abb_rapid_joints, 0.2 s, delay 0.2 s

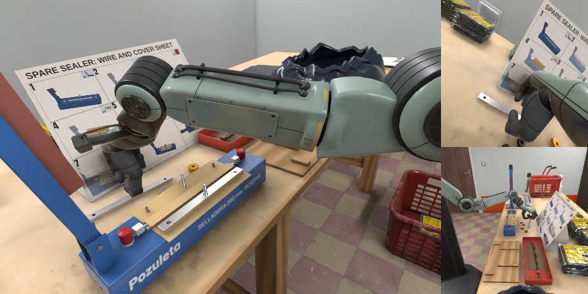R joints -90 35 64 -21 -64 40, 130 740 33, -2 9 -100, 58 82 6, 12, tips 22 34 129, 23 78 130, 8 53 90, -13 48 80. Torso joints 632. Base. Camera -239 406 352, 83 28 -48, 27 -96 -9
MoveAbsJ [-89.9,35.3,63.8,-21.2,-64.4,39.7], vmax, fine, tool0;
g_MoveTo 12.1;
Set_thumb [21.7,34.3,128.7];
Set_index [23.2,78.3,130.5];
Set_middle [8.0,52.7,89.6];
Set_ring [-13.4,48.3,79.8];
Set_torso [631.9];
Set_base [0.0,0.0,0.0];

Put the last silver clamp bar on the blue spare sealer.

MoveAbsJ [-90.6,36.3,59.7,-22.3,-61.7,41.8], vmax, fine, tool0;
g_MoveTo 12.5;
Set_index [23.1,78.1,130.4];
Set_middle [7.9,52.8,89.8];
Set_ring [-13.4,48.2,79.9];
Set_base [0.1,-0.1,0.0];
